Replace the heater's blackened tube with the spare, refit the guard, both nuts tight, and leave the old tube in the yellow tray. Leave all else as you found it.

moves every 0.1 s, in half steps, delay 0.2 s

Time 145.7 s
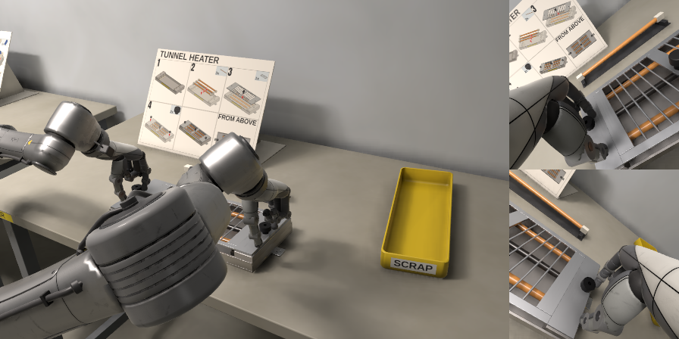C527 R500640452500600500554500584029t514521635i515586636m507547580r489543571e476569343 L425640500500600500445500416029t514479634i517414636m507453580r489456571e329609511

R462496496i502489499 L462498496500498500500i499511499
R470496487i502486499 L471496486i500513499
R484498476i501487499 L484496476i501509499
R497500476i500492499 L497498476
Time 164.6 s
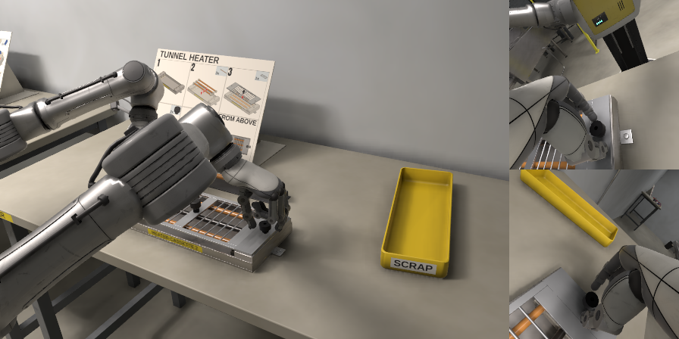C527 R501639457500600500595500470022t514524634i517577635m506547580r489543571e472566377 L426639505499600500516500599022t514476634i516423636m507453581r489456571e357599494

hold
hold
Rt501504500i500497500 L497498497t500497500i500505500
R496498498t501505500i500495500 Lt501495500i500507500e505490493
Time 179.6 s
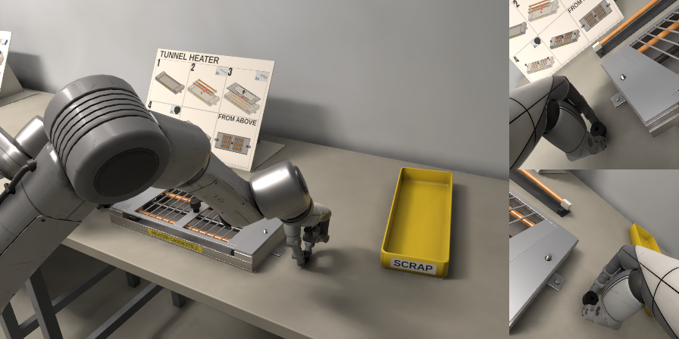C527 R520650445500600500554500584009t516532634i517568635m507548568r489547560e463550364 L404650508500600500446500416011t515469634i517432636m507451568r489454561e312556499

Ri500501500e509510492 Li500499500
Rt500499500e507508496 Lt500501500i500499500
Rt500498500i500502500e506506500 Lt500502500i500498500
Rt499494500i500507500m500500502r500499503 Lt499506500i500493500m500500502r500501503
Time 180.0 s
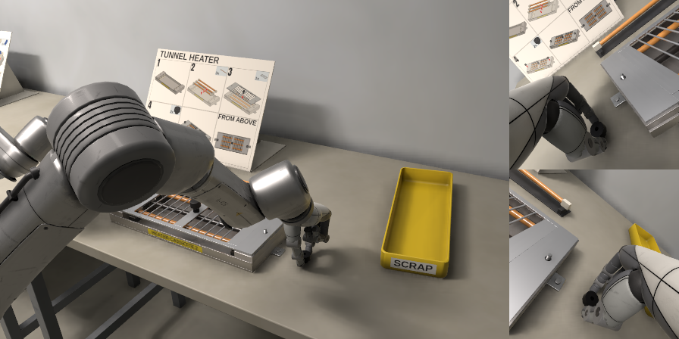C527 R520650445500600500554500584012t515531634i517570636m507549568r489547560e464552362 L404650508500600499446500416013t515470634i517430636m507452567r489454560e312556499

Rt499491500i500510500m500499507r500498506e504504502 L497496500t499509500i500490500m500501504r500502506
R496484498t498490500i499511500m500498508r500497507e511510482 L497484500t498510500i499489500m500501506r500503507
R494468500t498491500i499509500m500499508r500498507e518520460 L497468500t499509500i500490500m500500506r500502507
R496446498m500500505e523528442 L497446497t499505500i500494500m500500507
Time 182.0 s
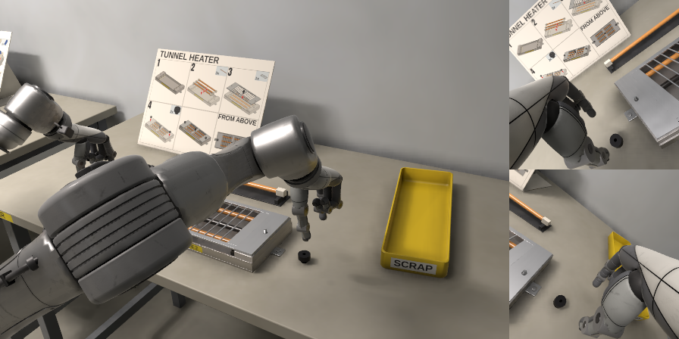C527 R526626435503600502559497581034t513516634i516585635m507547580r489544571e470562336 L404633509500600499446500416034t513484634i517414636m507453580r489457571e307547493

R525482441501508499500
R520490447501508501500
R514500458500506503500
R504508472500504503500e524566476
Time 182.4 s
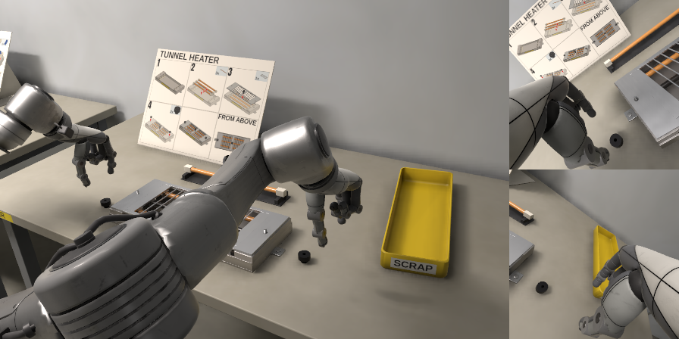C527 R532623424503600504564495577034t513516634i516585635m507547580r489544571e473572324 L404633508500600499446500416034t513484634i517414636m507453580r489457571e307547493

R496514487498500504500e529572488
R490518504498496504500e533576500
R483520517498494504500e537582515
R478518530497494503500e538584525
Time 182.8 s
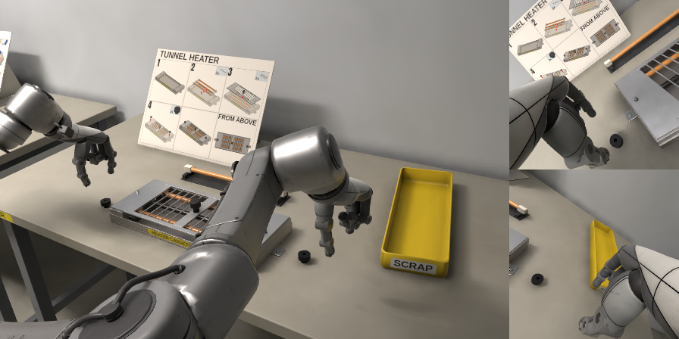C527 R532626423500600504563497577034t513516634i516585635m507547580r489544571e478585321 L404633509500600499446500416034t513484634i517414636m507453580r489457571e307547493

R475510541499492501500e537572539
R473506548497490500500e533562543
R470502548497488500500e528550547
R470498545496490498500e524538548
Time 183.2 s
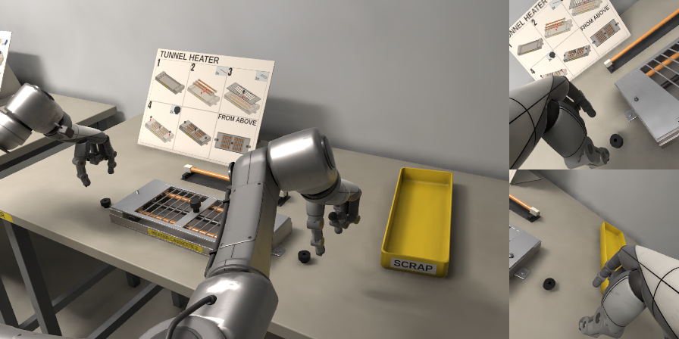C527 R528629431499600502560499580034t513516634i516585635m507547580r489544571e484598327 L404633509500600500446500416034t513484634i517414636m507453580r489457571e307547493

R475496538499492499500e519528542
R480494529499494499500e512520529
R486496515
R493496507
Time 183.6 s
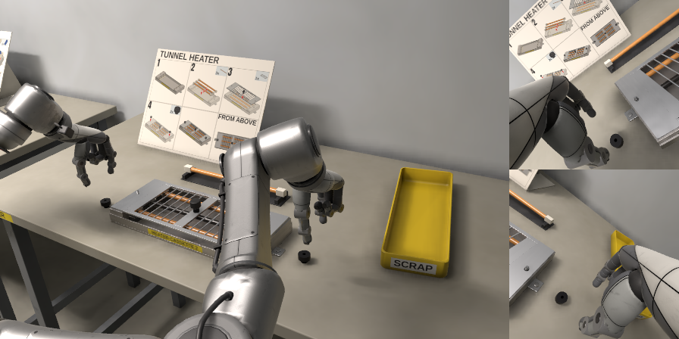C527 R523629439500600500554500584034t513516634i516585635m507547580r489544571e488604335 L404633509500600500446500416034t513484634i517414636m507453580r489457571e307547493

hold
hold
hold
Rt500498500i501503500m500500502
Rt499492501i503510502m499502517
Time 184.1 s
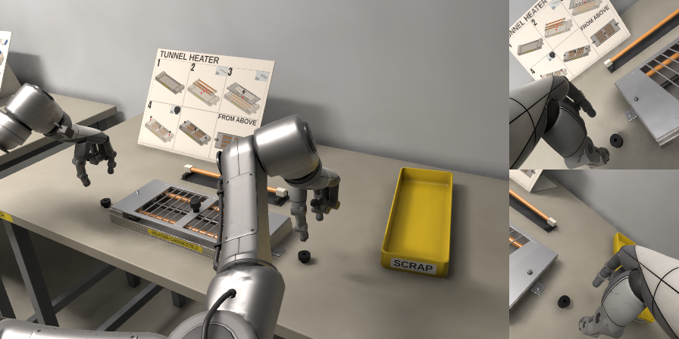C527 R523629440500600500554500584034t513516634i516585635m507547580r489544571e488604336 L404633509500600499446500416034t513484634i517414636m507453580r489457571e307547493

Rt497483501i505519501m498515539
Rt497478499i506520499m499547549
Rt497483498i507515498m501561535
Rm502547513
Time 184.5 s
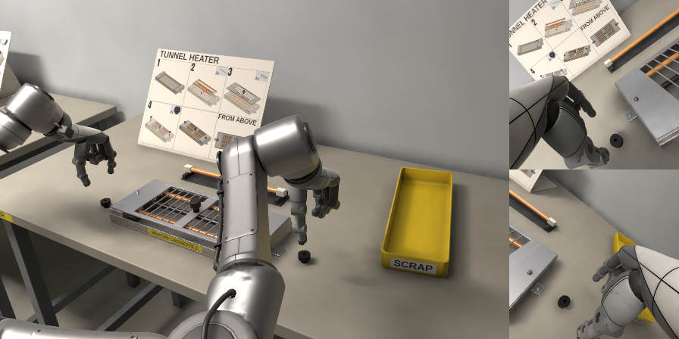C527 R523629440500600500554500584069t510499635i521604637m505564622r489544571e488604336 L404633509500600499446500416034t513484634i517414636m507453580r489457571e307547493

Rm501523501
hold
hold
Lt500501500i500498500m500500502
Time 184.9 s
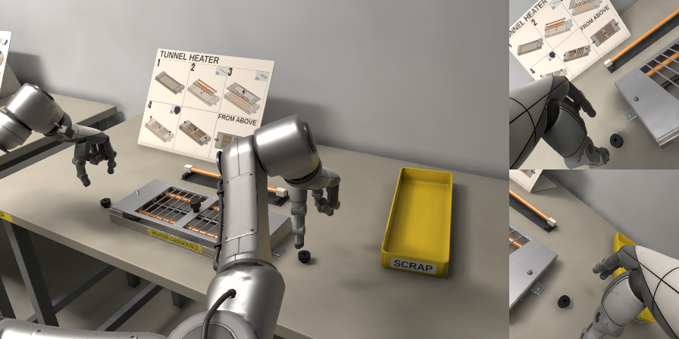C527 R523629440500600500554500584104t509490633i526612635m506613636r489544571e488604336 L404633509500600499446500416034t513484634i517414636m507453580r489457571e307547493

Lt499508501i502490501m499498516
Lt497517501i505483501m498484538
Lt497522499i506482500m499451549
Lt497517498i507484498m501440535
Lm502454513
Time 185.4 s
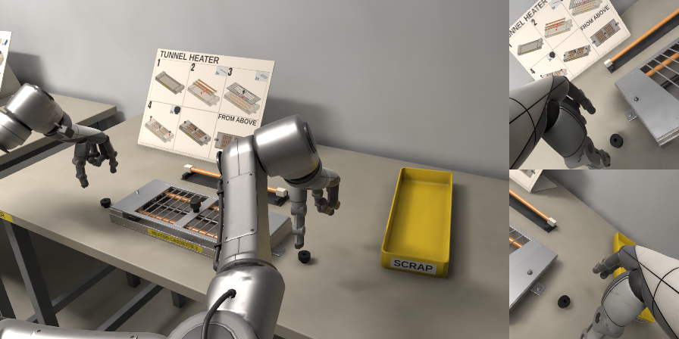C527 R523629440500600500554500584104t509490633i526612635m506613636r489544571e488604336 L404633509500600499446500416059t511497635i520400637m505445611r489457571e307547493

Lm502479501
hold
Rt500503501i500499500m500499500 L499498499t500498500i500501500m500501500
Rt501506501i500496501m500496500 L515498490t501494501i500505501m500506500
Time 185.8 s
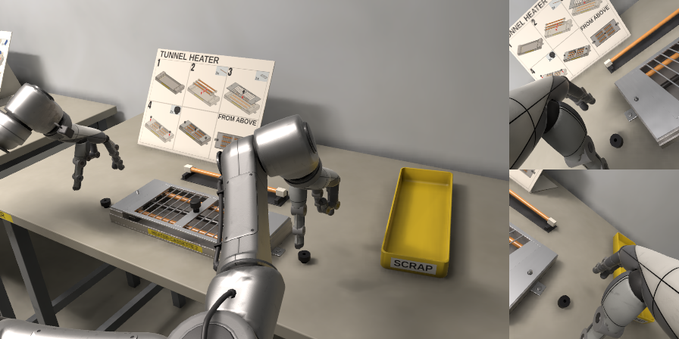C527 R523629440500600500554500584104t509490633i526612635m506613636r489544571e488604336 L404633509500600499446500416104t509510633i526388635m507389635r489457571e307547493

R496496498500498500500t501509500i500493500m500492499 L538496480t501491500i500508500m500509500
Rt502510500i500491500m500490500 L557496471t502490500i500509500m500510500
R499498499t502509500i500490500m500490500 L564496467t502490500i500509500m500511500
Rt502510500i500490500m500490500 L566496466t502490500i500510500m500511500
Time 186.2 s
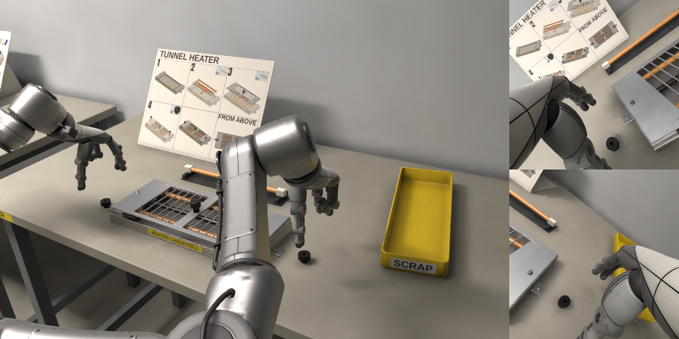C527 R522629440500600500554500584091t510498634i526605636m506606635r489544571e488604336 L410632506500600499446499416090t510502634i526396636m507396635r489457571e314547492

Rt502510500i500490500m500490500 L566496466t502490500i500511500m500511500e571504474
Rt502511500i500490500m500489500 L564496464t502489500i500511500m500510500
Rt502510500i500490500m500489500 L564494464t502489501i500510500m500510500
Rt502510500i500489500m501489500 L566494466t502490501i500510500m500511500
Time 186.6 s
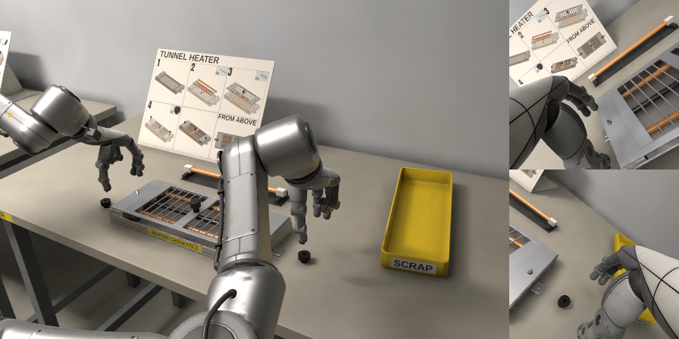C527 R523629440500600500553500585066t512511634i526592636m506593635r489544571e488604336 L424632499500600499446499416063t512489634i525409636m507410635r489457571e328548487

Rt501509500i500489500m501489500 L566496466t501491500i500505500m500505500
Rt501509500i500489500m500490500 L566496466t500498500i500505500m500505500e567514467
Rt501509500i500490500m500490500 L566496466i500501500m500501500
Rt501508500m500495500 L566494466t500497499i500504499m500503499
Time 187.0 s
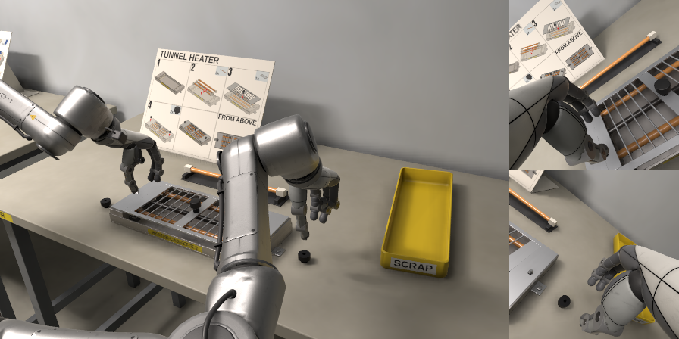C527 R523629440500600500553500585039t514523634i526578636m507579635r489544571e488604336 L438632493500600499446499416040t514477634i525419636m507421635r489457571e341550481

Rt500503500i500496500m500495500 L566496466t500498500i500503500m500501500
Rt500503500 L566498466t500496500m500502500
Rt500502499i500497499m500497499 L564500467t500501500i500499500m500499500e563530460
Rt500499500i500499500m500499500 L554512471t500501500i500501500m500500501
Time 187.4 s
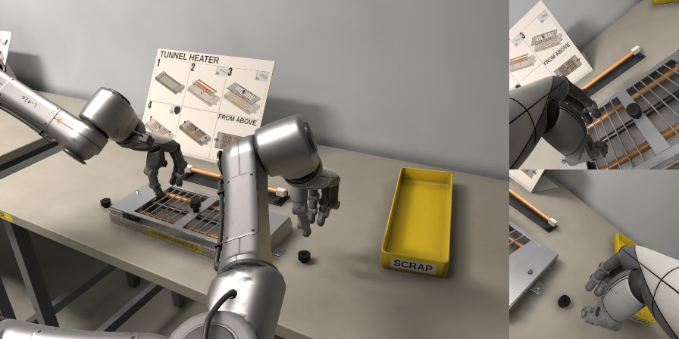C527 R523629440500600500553500585022t515531634i526569636m507570635r489544571e488604336 L454631485499600499446499416035t514475634i525423636m507424635r489457571e353555475

Rt500500501i500501500m500501500 L542528476t500501500i500501500m500500501
Ri500501500m500500501 L525536486i500501500
Rt500501500 L509534495m500500499
L499526499
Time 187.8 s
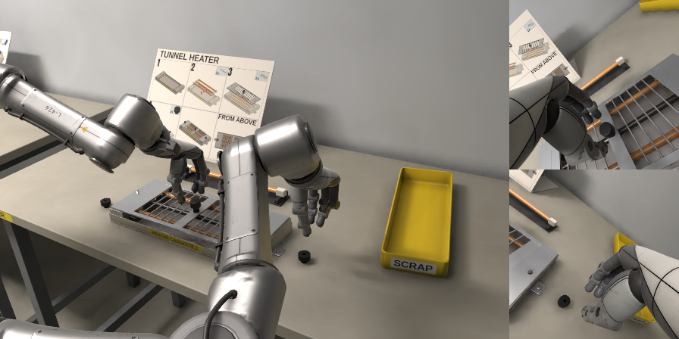C527 R523629440500600500553500585021t515531635i526569635m507569635r489544571e488604336 L464636480499600499446499416036t514476634i525424635m507424636r489457571e363561470

Rm500500499 L494520500
L494512500
hold
hold
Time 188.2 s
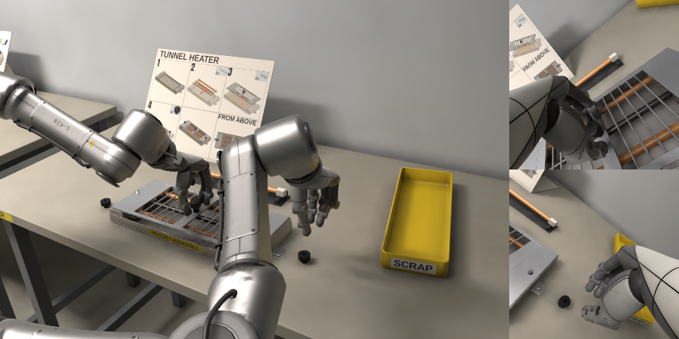C527 R522629440500600500553500585020t516532634i526569635m507569635r489544571e488604336 L464641480500600499446500416036t514476634i525424635m507423635r489457571e364563470

Lt500499500
Lt501496500i500504500m500503500
Lt501495500i500505500m500504500
Li500505500m500504500
Lt501496500i500505500m500504500
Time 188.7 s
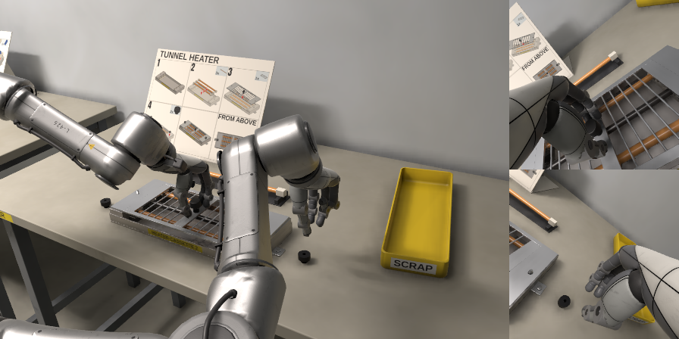C527 R523629440500600500553500585021t516532634i526569635m507569635r489544571e488604336 L464641480500600500446500416028t515472634i525428635m507427635r489457571e363563470

Lt501496500i500505500m500504500
Li500505500m500504500
Lt501496500i500505500m500504500
Li500505500m500504500
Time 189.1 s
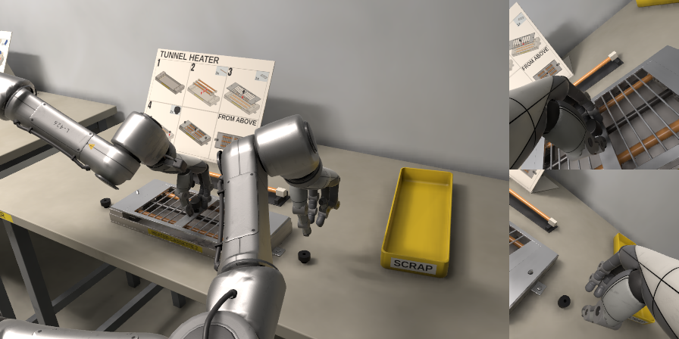C527 R523629440500600500553500585021t516532634i526569635m507569635r489544571e488604336 L464641480500600500446500416019t516467634i526434635m507431635r489457571e363563470

Lt501496500i500505500m500504500
Lt500498499i500502499m500501499
Lt501491497i499504498m500503498r500499498
L496492498t501485495i498507497m499506497r500500497
L497482500500500497500t501484495i498508497m499507497r500500497
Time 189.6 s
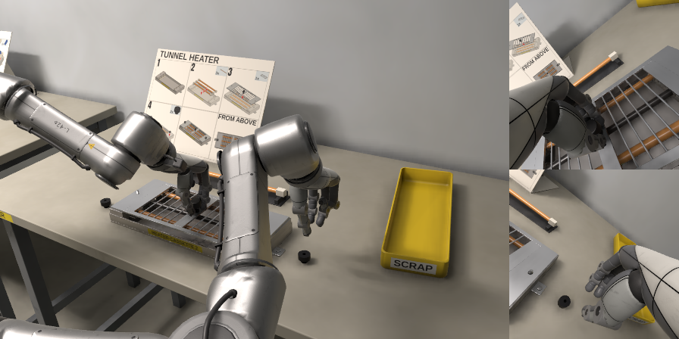C527 R523629440499600500553500585021t516532634i526569635m507569635r489544571e488604336 L464641480500600500446500416015t516466634i526436636m507433635r489457571e363563470

L497474500t501485495r500500497
L496472498t501486495r500500497e498492494
L496464498497500497500t501486496r500500497e496488496
L497458500t500486496r500499497e493488498
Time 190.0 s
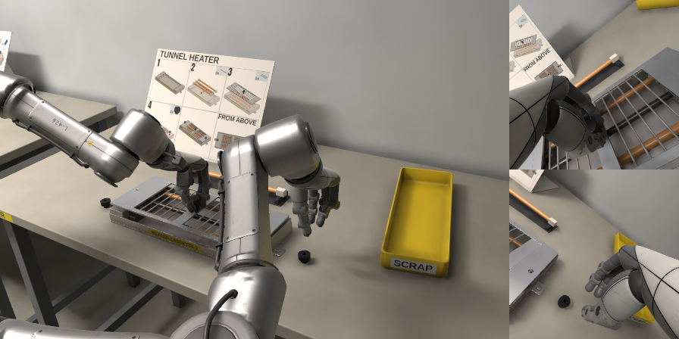C527 R523629440499600500553500585021t516532634i526569635m507569635r489544571e488604336 L464638480501600499446500416011t516463633i525437635m506435634r489456566e362561470

L497468500t500486496r500499497e496494498
L497486500499500499500t500486496r500499497e501502499
Lt500487496
L497496500t500487496r500499498
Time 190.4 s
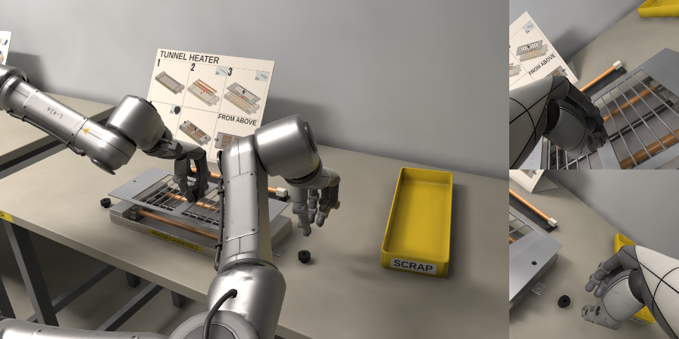C527 R522629440500600500553500585021t516532634i526569635m507569635r489544571e488604336 L464632480503600498446500416011t516463634i525437635m506435634r489456563e361559470

R493498501 L494492500t500487495i499509497r500498499
R472498517 L485474508t500487495
R446500535 L473458518t500487496
R422502554 L448464544t499486496i498508498
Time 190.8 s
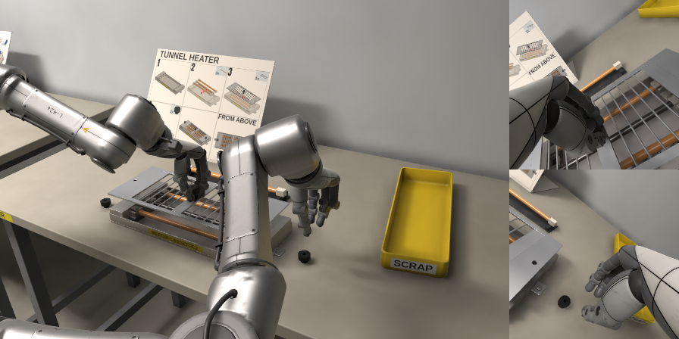C527 R522629440499600500553500584021t516532634i526569635m507569635r489544571e488605337 L464632480503600498446500416011t516463633i526437635m506435634r489454560e360558471

R409504563 L424482565t499486496e438478547
R403504568 L412496579t499486496e427482554
R403504568 L411496577t499486495e423486552
R406504565 L412496576500502500500t499486495e423492552
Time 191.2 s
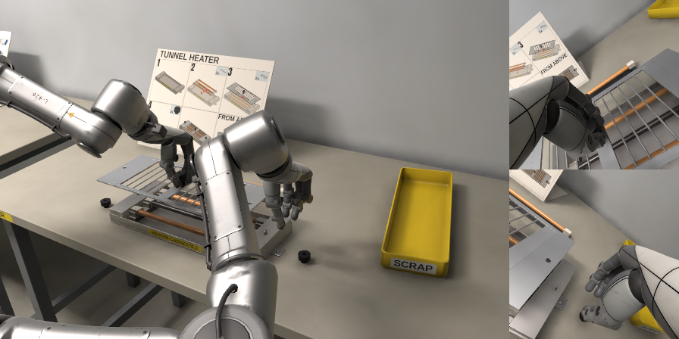C527 R504630453500600500554500584021t516532634i526569635m507569635r489544571e491610348 L450627492503600498446500416011t516463634i525437636m506435634r489453561e347552479

R404506567500500500500 L412494576t499486495e421496549
R404504567 L411496577t499487496e421500546
R403504568 L411496577t499487496e421502541
R403504565 L411496577t499487496e421504538
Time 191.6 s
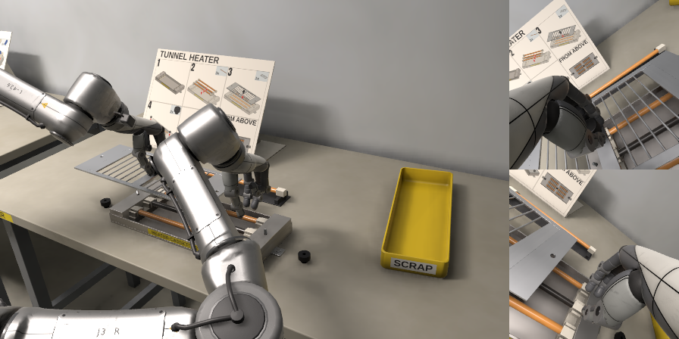C527 R487631465500600500554500584021t516532634i526569635m507569635r489544571e493616366 L435627506504600498445500416011t516463634i525437636m506435634r489453561e329551489

R409512563 L412496576t499486496e420508534
R428530548 L412496576t498486495e422510529
R451550533 L412496576t498486495e423512525
R475556514 L415496573t498486495i499508497e426514523
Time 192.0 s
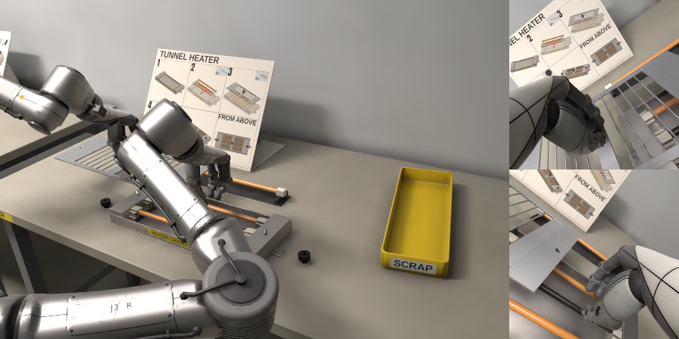C527 R467635479500600500554500584021t516532634i526569635m507569635r489544571e490620384 L415627524504600498445500416011t516463634i525437636m506435634r489453561e311551496

R490550504 L418496570t498487496e429516520
R497536497 L426496564t498487496e440516514
R499522499 L435496553t498487495i498508497e451514509
R499512499 L448496541t498486495m501506498e464512508
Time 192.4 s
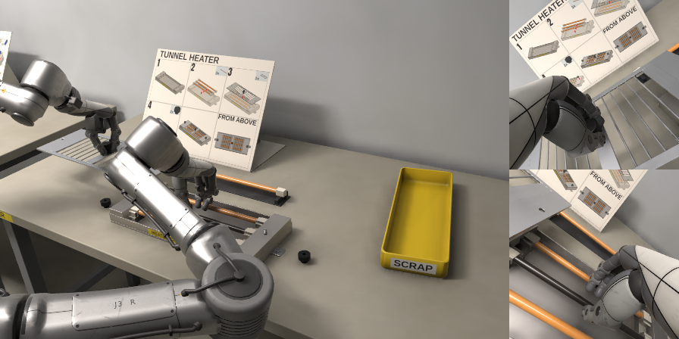C527 R464644481500600500554500584021t516532634i526569635m507569635r489544571e489626385 L400627537504600498445500416011t516463634i526438635m506435634r489453561e296554499

L463496530500500500500t498486495e476508506
L478496517t498486495m500505498
Rm500500501 Lt498486495
Rm500501501 Lt498486496
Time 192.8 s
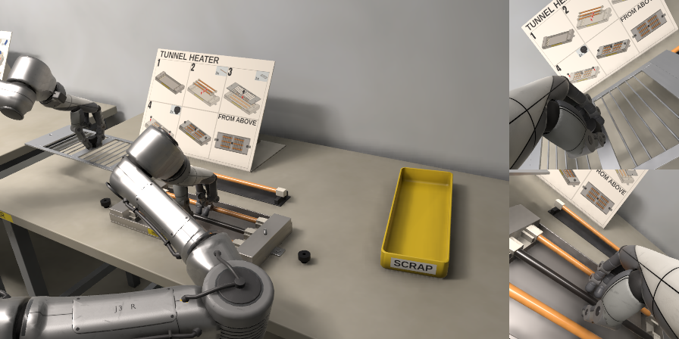C527 R464647481500600500554500584020t516532634i526569635m507568635r489544571e489627385 L390627545504600497445500416011t516463633i526438635m507435635r489453561e289555500

Lt497487496
Lt497487496
Lt497486495
Lt497486495
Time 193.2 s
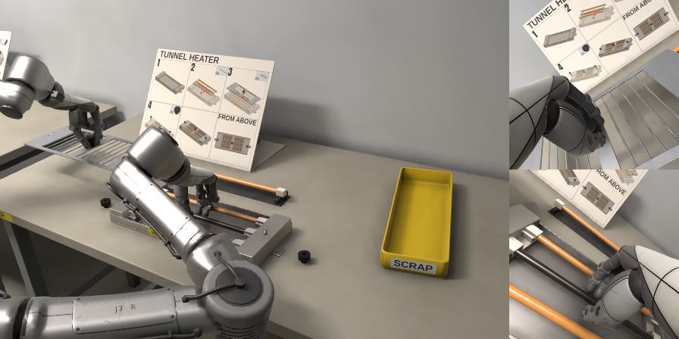C527 R464647481500600500554500584020t516532634i526569635m507568635r489544571e489627385 L390627545503600498445500416011t516463633i526438635m506435635r489453561e289555500

R501498499 L500496497t497486495
Lt497486495
Lt497486495
Rm500502500 Lt497487495
Lt497487496
Li499505498r500502500
Rm500503501
hold
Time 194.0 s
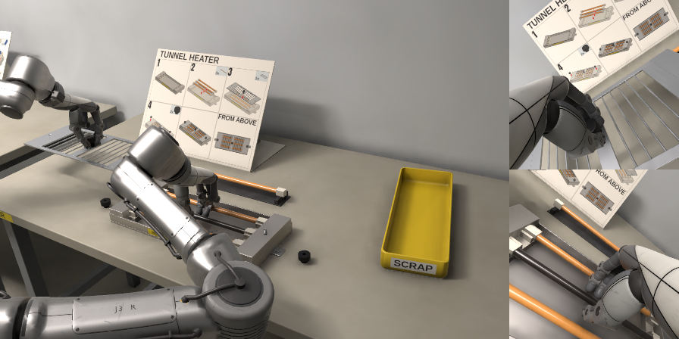C527 R464647481500600500554500584020t516532634i526569635m507568635r489544571e489627385 L390627545503600498445500416011t516463633i526438635m506435634r489453561e290555500

Lr500502501
Li499506498
Rm500503501 Li499505498r500502501
hold
hold
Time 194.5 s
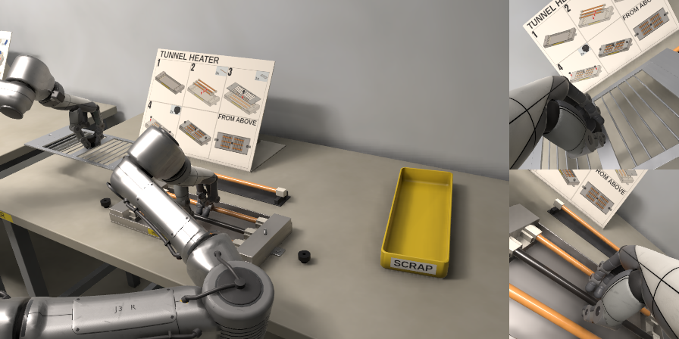C527 R464647481500600500554500584020t516532634i526569635m507568635r489544571e489627385 L390627545503600498445500416011t516463633i526437635m506435635r489457562e290555500

Rm500504501
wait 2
R499498499t501503500i500497500m500498501
Rt501505500i500495500m500496500
Rm500495500
Rt501504500i500495500m500494499
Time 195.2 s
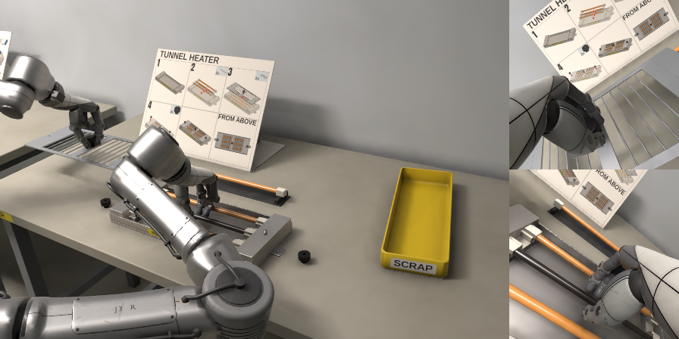C527 R464647481500600500554500584018t516534634i526567635m507568636r489544571e489627385 L390627545503600498445500416011t516463633i526437635m506434635r489458562e290555500

Rt500499500i500495500m500495500
Rt500499500i500495500m500495500
Rt501505499i499498499m500498499
Rt502517495i498495498m500496497r500500498
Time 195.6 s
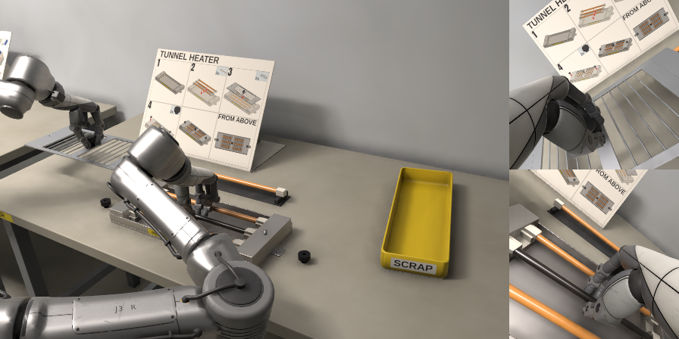C527 R464647481500600500554500584010t516535635i526562636m507562636r489544571e489627385 L390627545503600498445500416011t516463633i526437635m506434635r489458562e290555500

Rt503525491i498491496m499492495r500500497
Rt503526490i498489495m499489494r500500497
Rt502525490i498488495m499488494r500500497
R499496499t502524490r500500497
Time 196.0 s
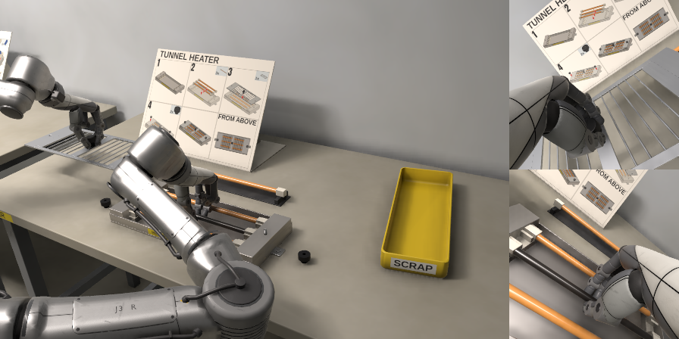C527 R464647481500600500554500584006t517539634i525561635m507561635r489544568e489627385 L390627545503600498445500416011t516463633i526437635m506434635r489458562e290555500

R499488499t502524491r500500497
R499478499t502524491r500501497
R499472499t502524491r500501497
R499470499t502524490r500501497
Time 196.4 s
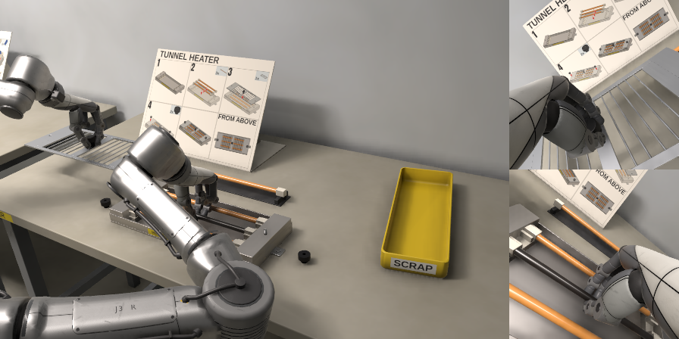C527 R464645481500600500554500584006t517539634i526561635m507561635r489544564e489626385 L390627545503600498445500416011t516463633i526437635m506434635r489458562e290555500

R500458497t502524490r500501497
R506442495501504499500t502524490
R531438481500514500500t502524490r500501499
R560448468500524500500t502524490
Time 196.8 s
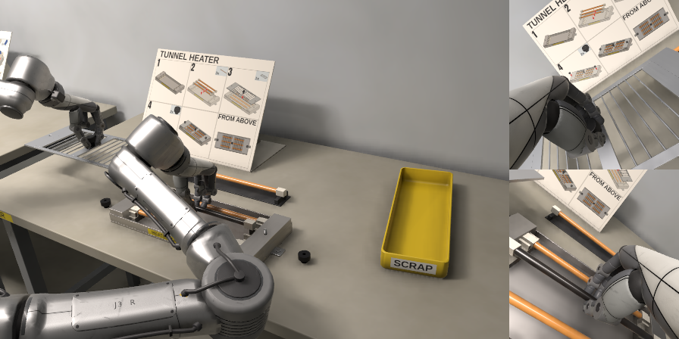C527 R465639481500600500554500584006t517539634i526561635m507561635r489545561e490621386 L390627545503600498445500416011t516463633i526437635m506434635r489458562e290555500

R585470457500532500500t502524490
R593488452500536500500t502524491
R598498448499536499500t502523491
R598498450499536499500t502524490
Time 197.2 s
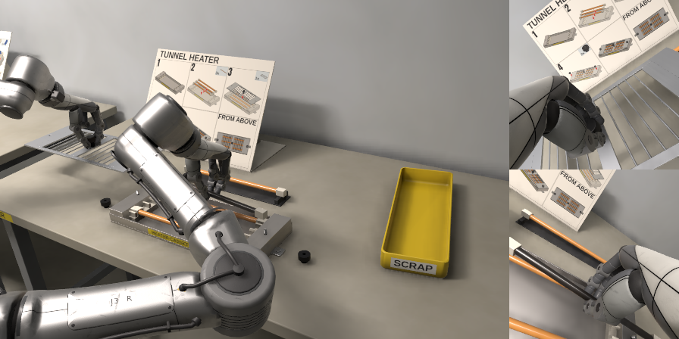C527 R480630473499600500570500571006t517539634i526561635m507561635r489546560e491617378 L390627545503600498445500416011t516463633i526437635m506434635r489458562e289555500

R598498450499538499500t502524490e504486459
R596496452500538497500t502524491
R596496452500538497500t502524491
R598500453499538499500t502524490
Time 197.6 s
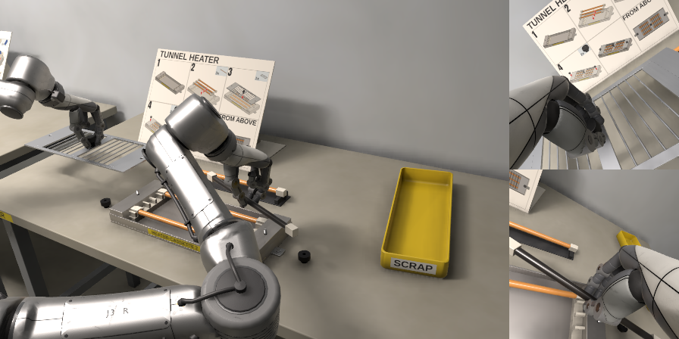C527 R499630465499600500585501553006t517539634i526561635m507561635r489546560e492614369 L390627545503600498445500416011t516463633i526437635m506434635r489458562e290555500

R602498458499540499500t502524490
R601498461500540497500t501524490
R601498466500540497500t501524490
R604498472500542497500t501523491
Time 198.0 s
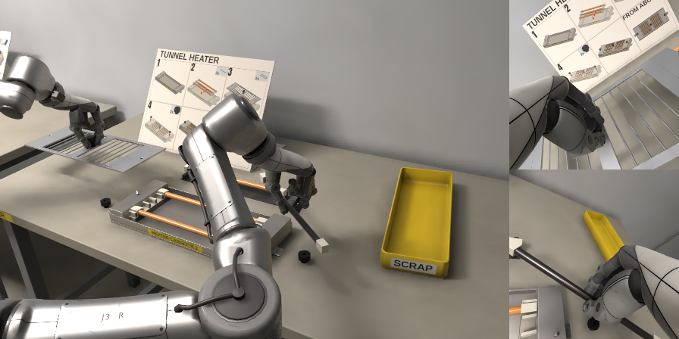C527 R520630456499600500596501528006t517539634i526561635m507561635r489546560e493613365 L390627545503600498445500416011t516463633i526437635m506434635r489458562e290555500

R604496482500544497500t501523491
R605496492500544497500t501523491
R605498503500542497500t501524491e491488586 Le507502502
R600498513500542497500t501524491
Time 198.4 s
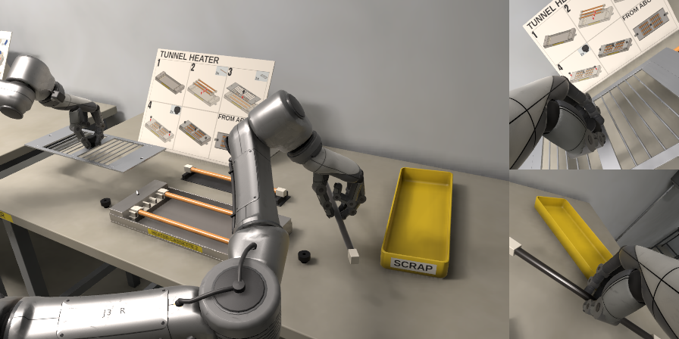C527 R545630451499600500600501494006t517539634i526561635m507561635r489546560e492613373 L390627545503600498445500416011t516463633i526437635m506434635r489458562e290555500

R588502515499538496500t501524491
R569510514499530496500t501524490
R539520508499518493500t501524490
R515526502500508494500t501524490
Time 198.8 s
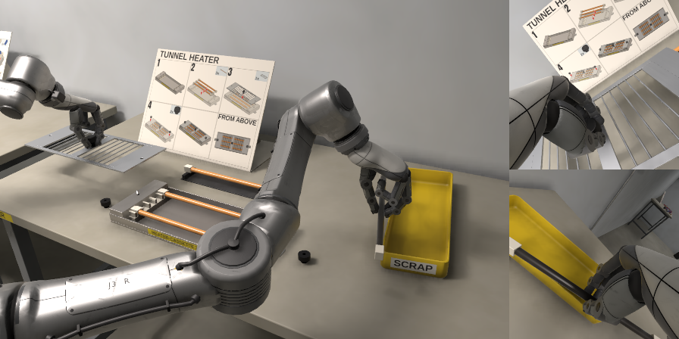C527 R562631453498600500596502470006t517539634i526561635m507561635r489546560e488609394 L390627545503600498445500416011t516463633i526437635m506434635r489458562e289555500

R503520500t501524490
Rt501523491
R494496502500500497500t501523491
Rt501524491
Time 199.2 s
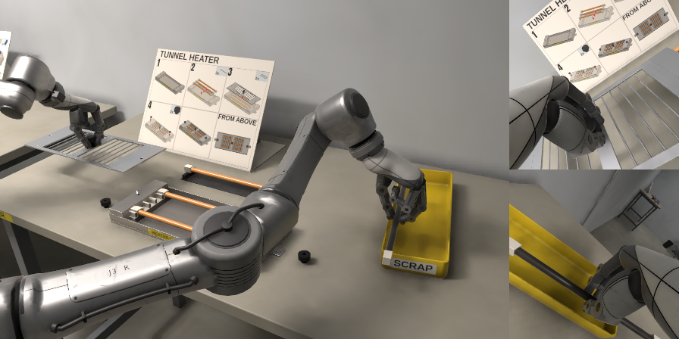C527 R566636454499600500594501465006t517539634i526561635m507561635r489546560e487610396 L390627545503600498445500416011t516463633i526437635m506434635r489458562e289555500

Rt501524491
Rt501524491
Rt501524490
R495496497t501524490
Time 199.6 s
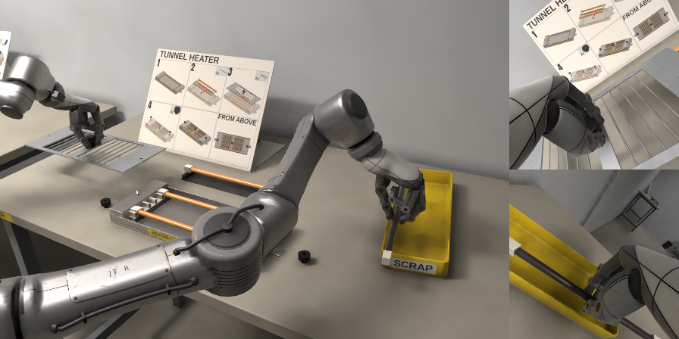C527 R566636454500600500594500465006t517539634i526561635m507561635r489546560e487610396 L390627545503600498445500416011t516463633i526437635m506434635r489458562e289555500

Rt501524490
Rt501524491
Rt501523491
Rt500524491
Rt500524491
Rt500524491 B503499500
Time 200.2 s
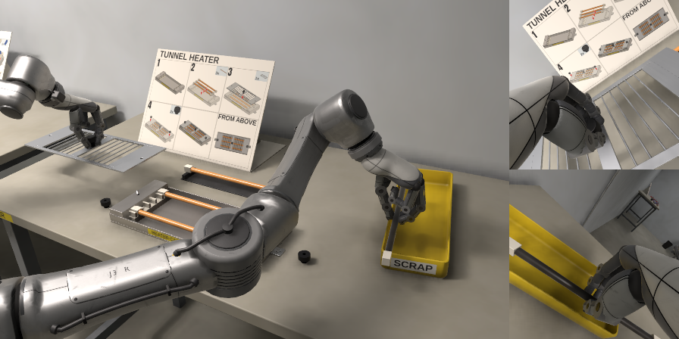C527 R566636454500600500594500465006t517539634i526561635m507561635r489546560e487611396 L390627545503600498445500416011t516463633i526437635m506434635r489458562e289555500

Rt500524490 B512497500
Rt500524490 B525494500
R500502503t500524490 B536491500
Rt500524491 B542489500
Rt500524491 B542489500
